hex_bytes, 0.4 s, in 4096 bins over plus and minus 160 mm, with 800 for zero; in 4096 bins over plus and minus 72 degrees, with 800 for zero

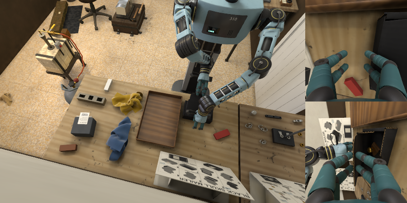R 296 907 518, -20 42 -88, 9 91 41, 4, tips 18 -13 131, 19 6 131, -19 6 131, -19 -13 132. L 275 994 350, -4 98 -18, 21 18 96, 38, tips 18 27 131, 19 -28 131, -19 -27 131, -19 27 132. Base. Camera 1054, -1 89 46, 100 1 0

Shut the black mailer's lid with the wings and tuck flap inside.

7FC8D582F8BC7F57FDFFF8009797068005FB6448005FC6508009FF6518018047FD800800800A89800800800800800800800800800800800800800800800
